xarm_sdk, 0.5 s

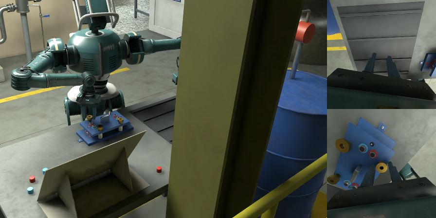R 293 -108 85, 1 0 -100, -50 -87 0, 38. L 358 382 168, -1 0 -100, -1 -100 0, 30. Base. Camera 1831 -435 1041, -78 38 -50, 40 91 6
right.set_servo_cartesian([293.2, -108.0, 85.1, -179.9, -0.7, -29.9])
right.set_gripper_position(290)
left.set_servo_cartesian([358.3, 381.8, 168.4, 179.9, 0.4, -0.6])
left.set_gripper_position(232)
base.move(0.0, 0.0, 0.0)

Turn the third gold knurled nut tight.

right.set_servo_cartesian([293.5, -108.1, 85.7, -180.5, -0.4, 37.6])
left.set_servo_cartesian([358.2, 382.0, 168.5, 179.9, 0.4, -0.6])
base.move(0.1, -0.2, 0.0)
